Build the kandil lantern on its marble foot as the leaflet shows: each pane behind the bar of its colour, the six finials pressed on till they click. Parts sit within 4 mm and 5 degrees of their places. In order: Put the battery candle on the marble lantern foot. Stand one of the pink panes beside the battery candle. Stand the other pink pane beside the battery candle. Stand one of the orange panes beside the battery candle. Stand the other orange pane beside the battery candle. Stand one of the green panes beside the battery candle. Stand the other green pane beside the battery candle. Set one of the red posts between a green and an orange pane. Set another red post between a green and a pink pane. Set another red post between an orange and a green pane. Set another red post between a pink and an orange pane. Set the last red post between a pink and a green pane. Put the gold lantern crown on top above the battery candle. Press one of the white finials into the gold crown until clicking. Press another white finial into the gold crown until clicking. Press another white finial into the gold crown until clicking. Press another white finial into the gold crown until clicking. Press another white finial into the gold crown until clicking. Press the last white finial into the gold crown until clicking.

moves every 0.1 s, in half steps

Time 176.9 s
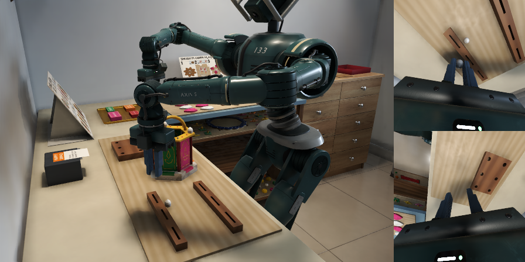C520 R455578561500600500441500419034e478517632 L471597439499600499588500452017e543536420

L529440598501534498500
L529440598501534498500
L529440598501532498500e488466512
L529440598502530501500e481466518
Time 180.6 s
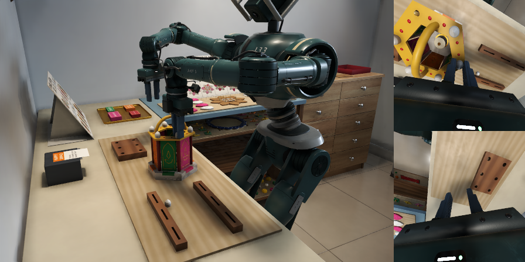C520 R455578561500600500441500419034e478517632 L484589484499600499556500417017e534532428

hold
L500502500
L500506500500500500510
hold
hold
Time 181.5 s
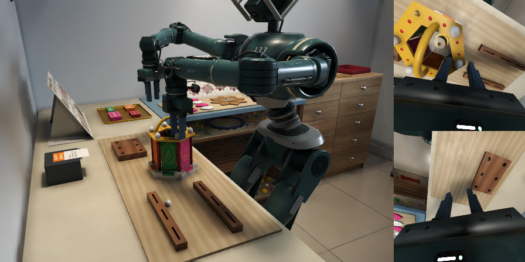C520 R455578561500600500441500419034e478517632 L484588484499600499556500417038e534531428

L497454481500502500500
L495458461500504500500
L492482435500508500500
L488512414500512500500e538506469
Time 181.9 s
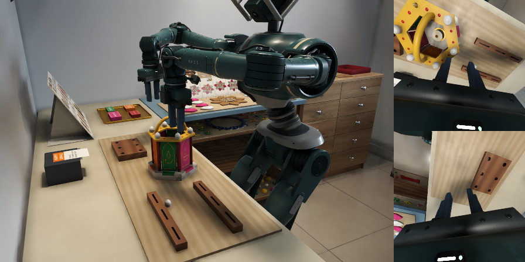C520 R455578561500600500441500419034e478517632 L483581476499600499554500416038e538529425

L487534405500512500500e541516468
L489546406500512500500e536522472
L489556412500512500500
L489562416498512499500
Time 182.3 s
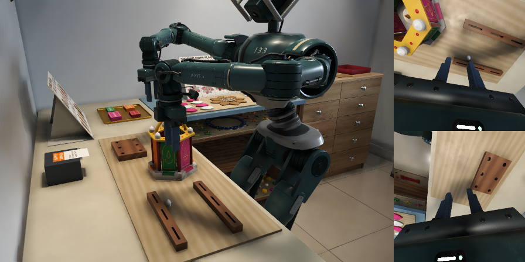C520 R455578561500600500441500419034e478517632 L480590457499600500546500411038e545533419

L490574428499510502500
L492584440499508502500
L494590458
L497588477e499530502
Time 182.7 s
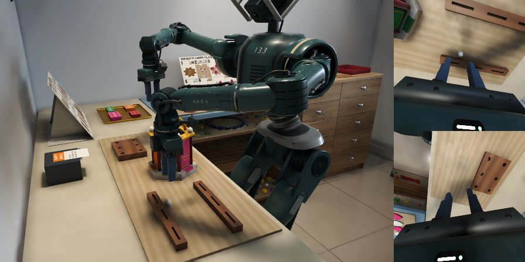C520 R455578561500600500441500419034e478517632 L479606444499600500541500409038e548541417

L500572491e496528505
L499550497e496522505
L500524500e497510503
hold
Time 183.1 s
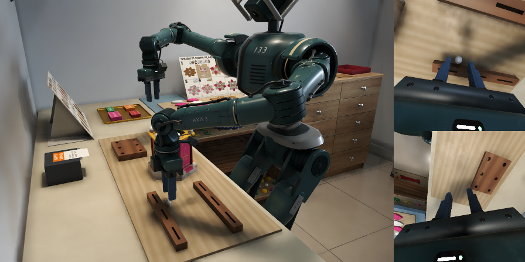C520 R455578561500600500441500419034e478517632 L479618442499600499541500409038e548546418

hold
hold
hold
L500516500500500500491
L502532501
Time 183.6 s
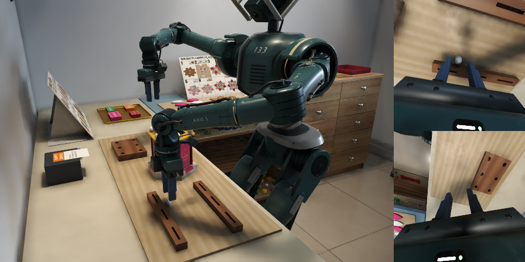C520 R455578561500600500441500419034e478517632 L479619442499600499541500409033e548546418

L501536503
L500528500
L500514500
L500504500
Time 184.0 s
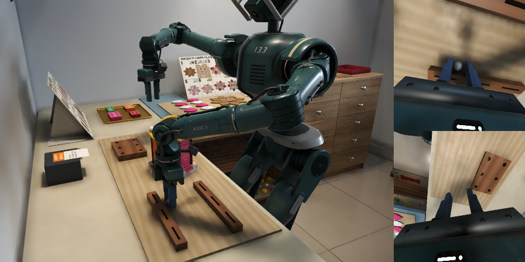C520 R455578561500600500441500419034e478517632 L479625443499600499541500409029e547549419

hold
L500500500500500500471
hold
hold
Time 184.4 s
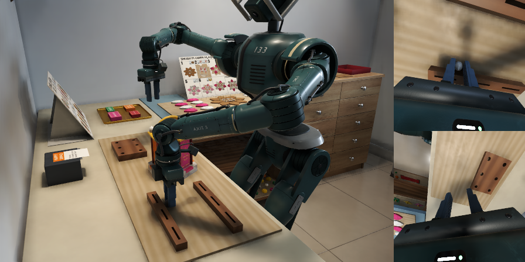C520 R455578561500600500441500419034e478517632 L479625443499600499541500409018e547549419

hold
hold
hold
L500478500
L499452502
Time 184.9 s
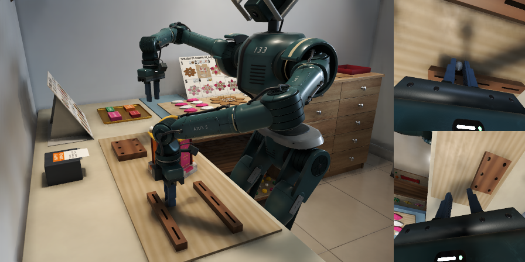C520 R455578561500600500441500419034e478517632 L479623443499600499541500409017e547548418

L498420504
L501402507e506452492
L503392523500496500500
L505398544501492498500
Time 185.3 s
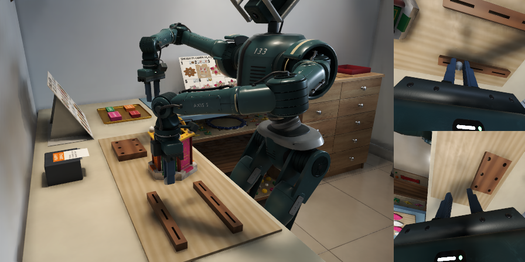C520 R455578561500600500441500419034e478518632 L479607444498600499541500409017e549540417

L506406566501484498500
L510420581501476498500
L512432593500472500500
L513440600500470500500e464462528
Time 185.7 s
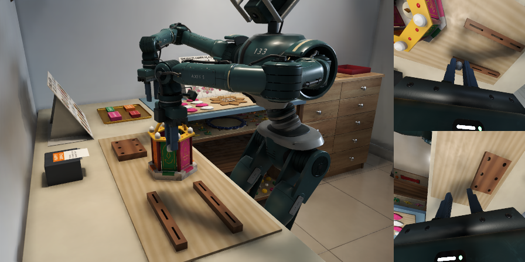C520 R455578561500600500441500419034e478518632 L481587461499600499555500417017e544532420

L512448602501470498500
L512450606500468500500
L513454604500466500500
L513454604500466500500
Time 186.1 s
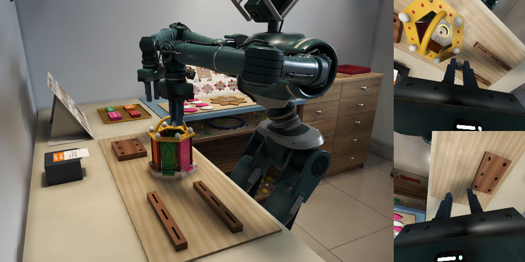C520 R455578561500600500441500419034e478517632 L483576483499600499573500431017e535525428

L512458606500466500500e452466560
L514470607500468500500e455466563
L511494603502470501500e456478564
L511524590503474499500
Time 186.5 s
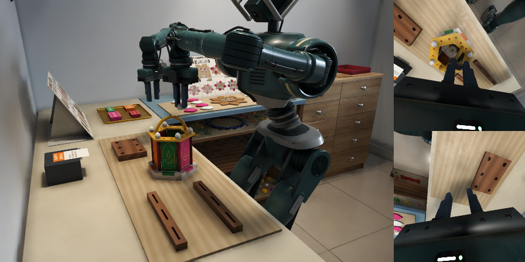C520 R455578561500600500441500419034e478517632 L486570505499600498586500450017e525519441

L508556560503484499500
L506574531
L503566512
L501542503
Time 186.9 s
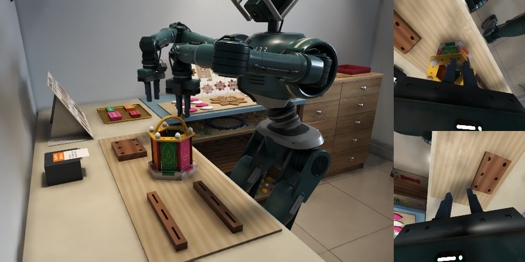C520 R455578561500600500441500419034e478517632 L487583513500600499590500456017e520525446

L500520500
hold
L498502499
hold
hold
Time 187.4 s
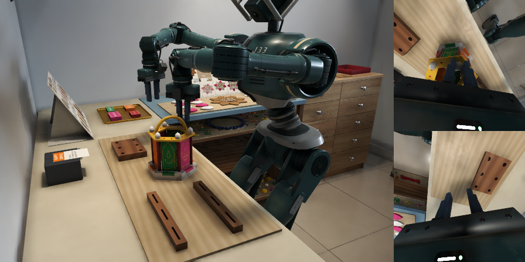C520 R455578561500600500441500419034e478517632 L487586513499600499590500456017e520526446

hold
L500504500
L500508500
L502510501
L502510501
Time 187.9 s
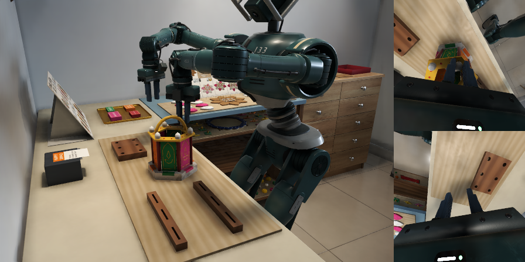C520 R455578561500600500441500419034e478517632 L487587514499600499590500456017e520527446

L500512500
L500514500
L500516500e499500502
L500518500
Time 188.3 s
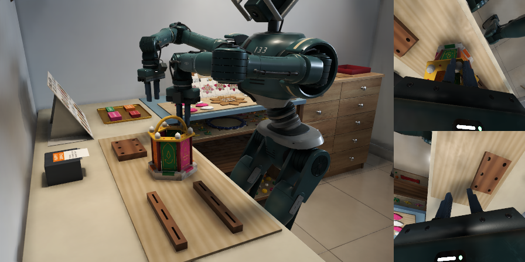C520 R455578561500600500441500419034e478517632 L487589514499600499590500456017e519528446

L500522500
L501524498
hold
hold
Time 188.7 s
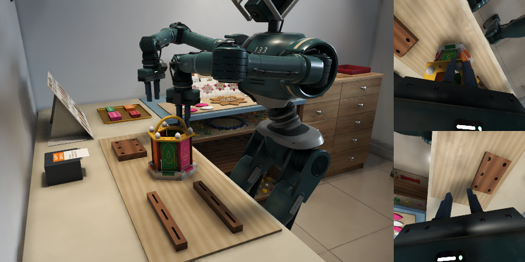C520 R455578561500600500441500419034e478517632 L487590514499600499590501456017e519528447

hold
L503508499
L503500499
L501496498
L500492500
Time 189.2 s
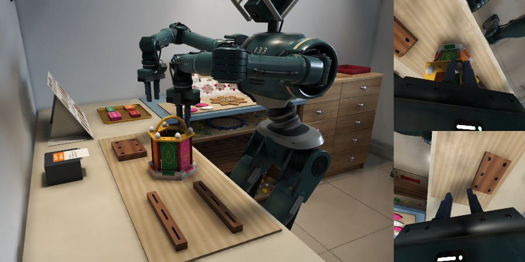C520 R455578561500600500441500419034e478517632 L487590514499600499590500456017e519528446

hold
hold
hold
L500502500
L500504500500500500510
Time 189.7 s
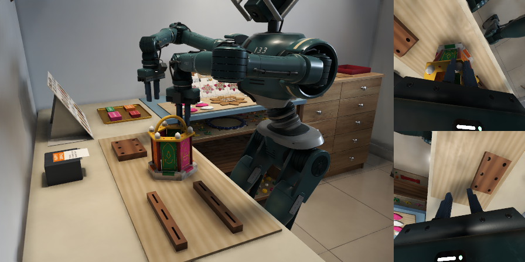C520 R455578561500600500441500419034e478517632 L487589514499600499590500456017e519528446

L500504500500500500509
hold
hold
L500498500498500499508
